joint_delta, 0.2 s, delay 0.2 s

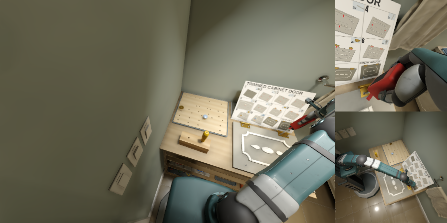R joints 40 55 58 36 12, 637 -454 201, 1 16 -99, 64 -76 -11, 36, tips 13 20 124, 21 72 125, 3 70 125. Torso joints 671. Base. Camera 12 195 816, 60 17 -78, 28 -96 0

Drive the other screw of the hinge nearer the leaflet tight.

R500503502497500485t505541484i499474492m501483494 B500500500
